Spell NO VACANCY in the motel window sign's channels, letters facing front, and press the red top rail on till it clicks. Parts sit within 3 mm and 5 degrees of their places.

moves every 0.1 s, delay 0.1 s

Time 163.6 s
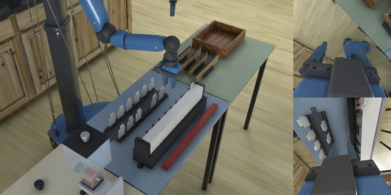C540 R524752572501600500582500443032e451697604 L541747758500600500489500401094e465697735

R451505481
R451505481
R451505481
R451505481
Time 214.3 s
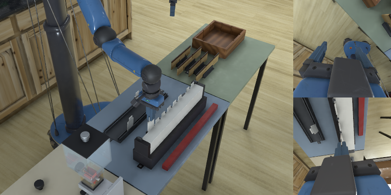C540 R504747511500600500582500442003e454685574 L541747758500600500489500401094e465697735

R500526500
R500517500
R500508500
R500503500
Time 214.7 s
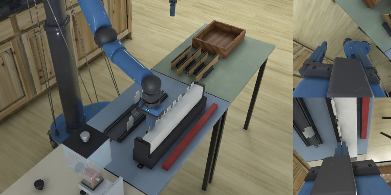C540 R504758511500600500582500442003e455683573 L541747758500600500489500401094e465697735

hold
hold
hold
R500500500500500501529
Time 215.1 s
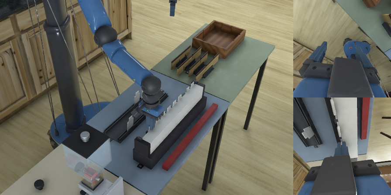C540 R504759511500600500582500442003e456683573 L541747758500600500489500401094e465697735

hold
hold
hold
hold
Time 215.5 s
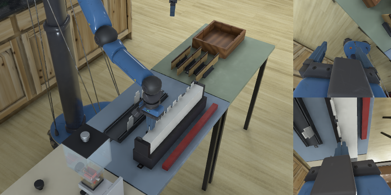C540 R504759511500600500581500442008e456683573 L541748758500600500489500401094e465697735

hold
R500498500
R500489500
R499480503
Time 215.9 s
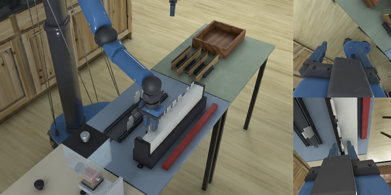C540 R504759511499600500582500442032e456683573 L541747758500600500489500401094e465697735

R498478518
R496482535
R495492548
R495502554
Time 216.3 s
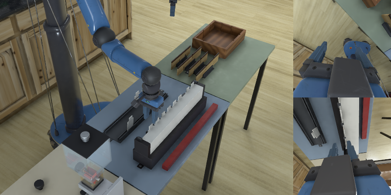C540 R503751519500600500582500442032e452689580 L541747758500600500489500401094e465697735

R494506556
R494507556
R495507555
R495507555
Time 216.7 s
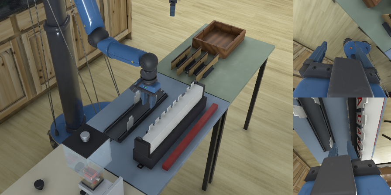C540 R501752543500600499582500442032e443698597 L541748758500600500489500401094e465697735

R495507555
R494506555
R494506555
R495506555
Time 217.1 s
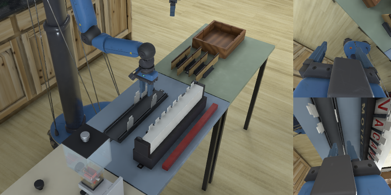C540 R499755567499600499581500442032e432703610 L541747758500600500489500401094e465697735

R495507555
R495509553
R496519545
R497530535
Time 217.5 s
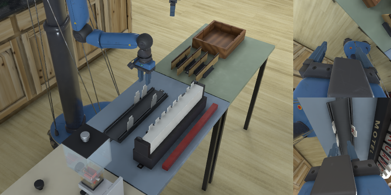C540 R496758591499600499582500442032e421704617 L541747758500600500489500401094e465697735

R498535520
R500533507
R500523501
R500512500
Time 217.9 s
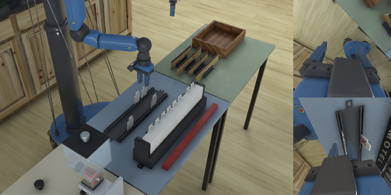C540 R496772601499600500582500442032e418704618 L541747758500600500489500401094e465697735

hold
hold
hold
R500500500
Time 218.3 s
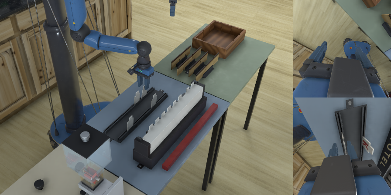C540 R496775601499600500582500442032e419704618 L541747758500600500489500401094e465697735

R500500500500500500468
hold
hold
R500500500
hold
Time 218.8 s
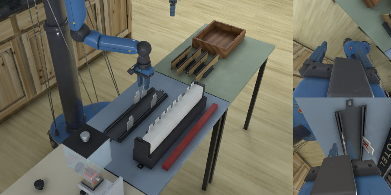C540 R496775601499600500582500442025e419704618 L541747758500600500489500401094e465697735

hold
hold
hold
R499498500
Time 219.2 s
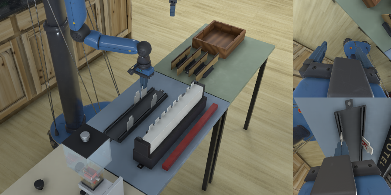C540 R496775601500600500581500442003e419704618 L541747758500600500489500401094e465697735

R499490500
R499478501
R499463501
R500451500
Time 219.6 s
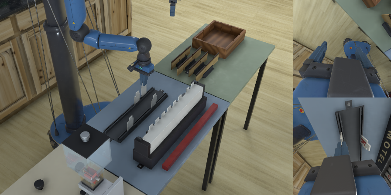C540 R496768601500600500582500442003e418704618 L541747758500600500489500401094e465697735

R500446499
R500446495
R500454482
R501464468
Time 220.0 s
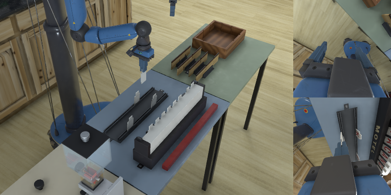C540 R495745599500600500582500442003e419704618 L541747758500600500489500401094e465697735

R501479455
R501492447
R501499444
R501500444
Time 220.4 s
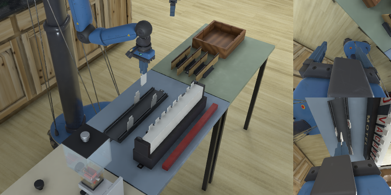C540 R496738579500600501581501442003e427703614 L541747758500600500489500401094e465697735

R501499445
R501498445
R501497444
R501497444
